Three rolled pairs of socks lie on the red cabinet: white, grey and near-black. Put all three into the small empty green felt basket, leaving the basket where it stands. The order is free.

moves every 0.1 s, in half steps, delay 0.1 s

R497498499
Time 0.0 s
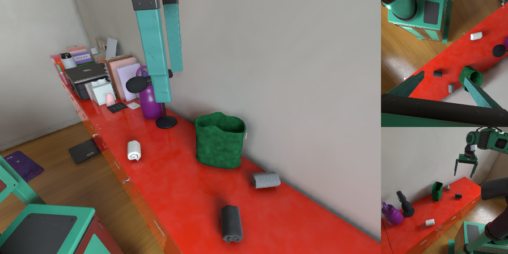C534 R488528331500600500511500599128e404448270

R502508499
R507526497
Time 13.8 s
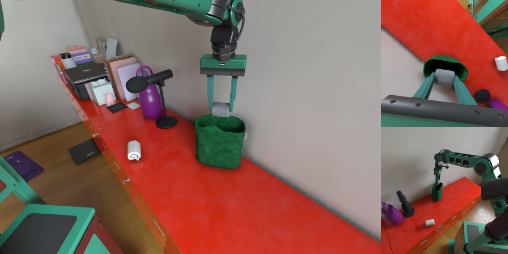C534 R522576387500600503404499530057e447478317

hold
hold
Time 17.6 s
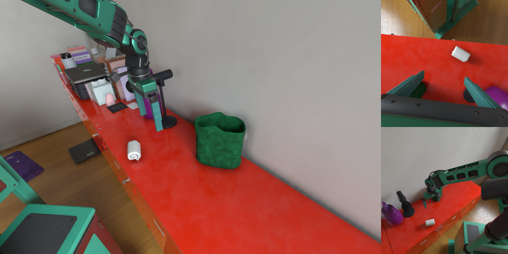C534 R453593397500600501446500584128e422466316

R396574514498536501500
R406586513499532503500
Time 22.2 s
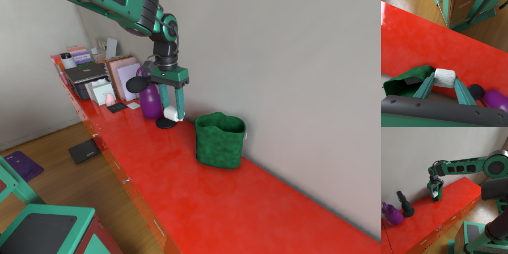C534 R483582393500600501420499560057e428467315

R616452485499464498500
R618468484499468498500
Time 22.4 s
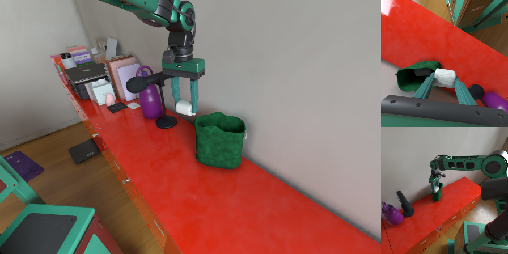C534 R495576391500600501413499549057e432469315

R614484484500474500500
R599504485500480500500
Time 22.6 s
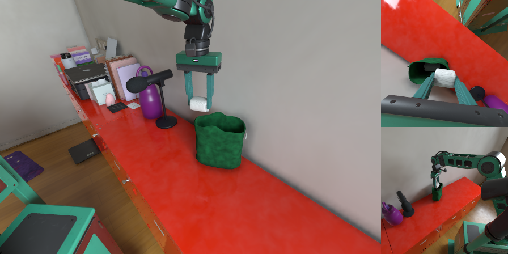C534 R507573389500600500408500539057e436472316

R571518490502486499500
R541516495501492497500
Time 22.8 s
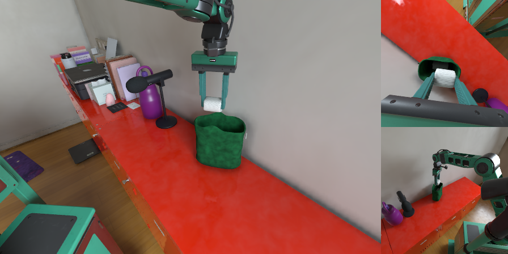C534 R517574388499600500405499532057e443476317

R518508497
hold
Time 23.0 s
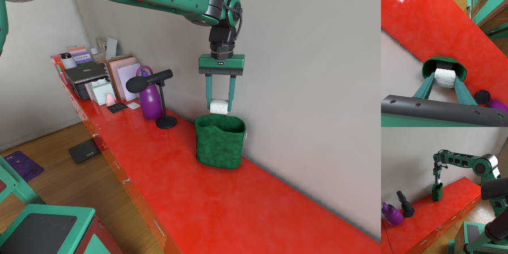C534 R521576387500600501405500530057e446479318

hold
hold
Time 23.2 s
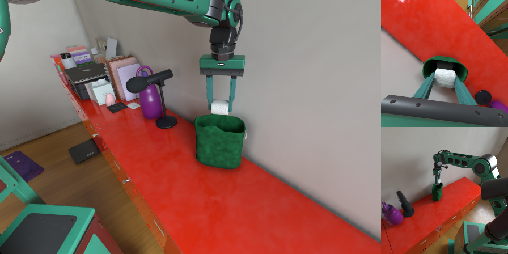C534 R521577387500600501405500530057e446479318

hold
R498516501
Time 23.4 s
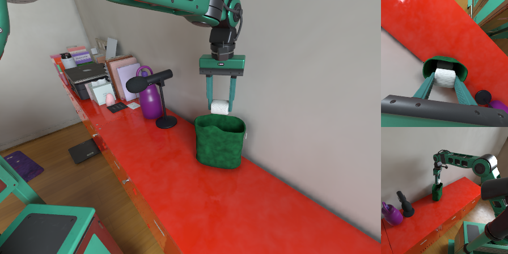C534 R521577387500600501405500530057e446479318

R498538501
R498564501498498501500
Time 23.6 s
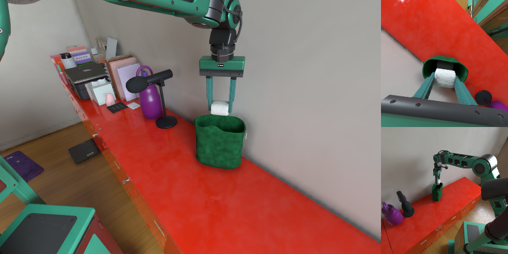C534 R521579387500600501405500530057e446480318

R497578499
R498584501
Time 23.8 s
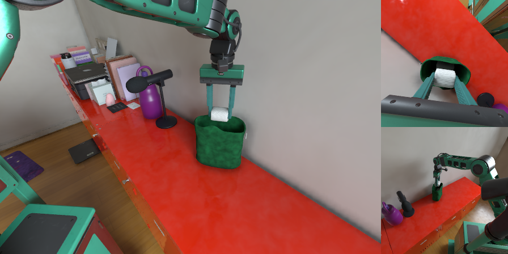C534 R521586387500600500404500530057e447481320

R496572501500500500535
R496554501
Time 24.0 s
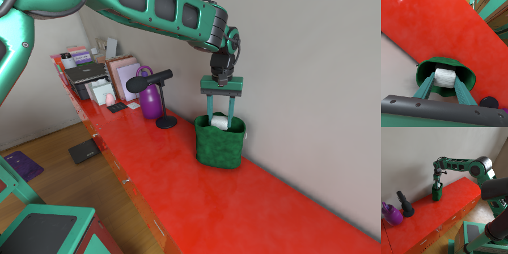C534 R521595387500600500404500529057e449484322

R497534499
R497512499
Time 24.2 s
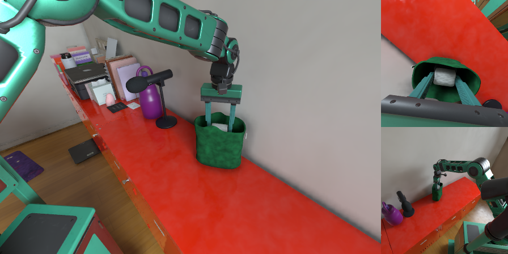C534 R521600387499600500404500529084e450486323

R498504501
hold
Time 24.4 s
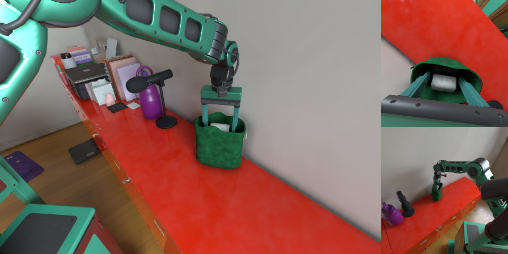C534 R521602387499600500404500529092e451487324

hold
hold
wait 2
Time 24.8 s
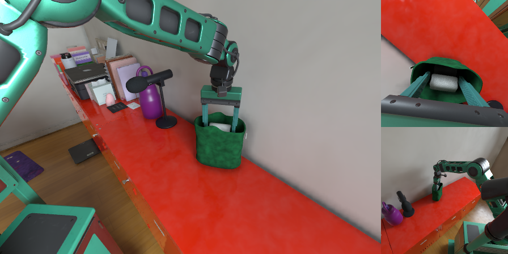C534 R521602387500600500404500529092e451487324

R496480500
R496458500
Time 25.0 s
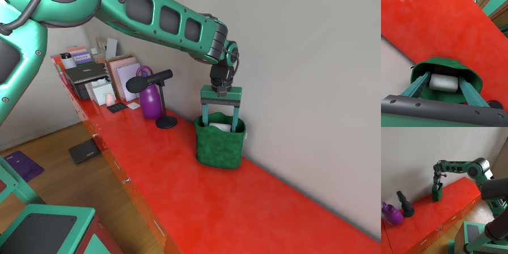C534 R521601387500600500404500529092e451487324

R495426498
R491402493499502498536
